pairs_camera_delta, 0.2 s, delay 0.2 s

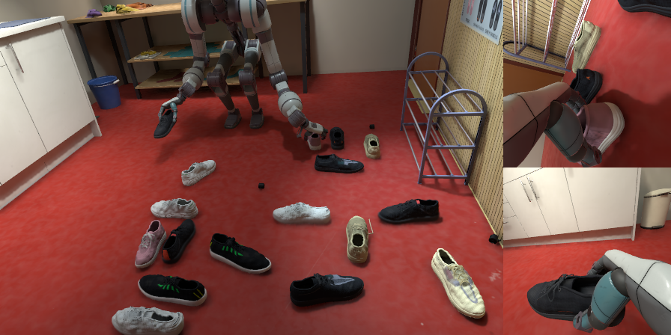R -567 -319 2357, -7 98 -17, -97 -3 25, 68, tips 21 8 153, 30 93 155, 6 98 154. L 410 -194 2277, 10 40 91, -99 9 6, 87, tips 22 -4 153, 30 -111 154, 6 -112 154. Base. Camera 1109, -11 -85 -51

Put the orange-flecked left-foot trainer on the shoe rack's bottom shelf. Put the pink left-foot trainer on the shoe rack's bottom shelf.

R: position x=+0 y=-1 z=+0 rotation rx=-0.2 ry=+0.0 rz=+0.0 grip=-15 thumb thumb_x=+3 thumb_y=+25 thumb_z=-2 index index_x=+0 index_y=-15 index_z=-3 middle middle_x=+0 middle_y=-7 middle_z=-1 | L: position x=+3 y=+22 z=+12 rotation rx=-0.3 ry=+0.2 rz=+0.0 grip=-30 thumb thumb_x=+0 thumb_y=-16 thumb_z=+0 index index_x=+0 index_y=+11 index_z=+0 middle middle_x=+0 middle_y=+18 middle_z=+0 | base forward=+0 left=+0 turn_left=+0.0
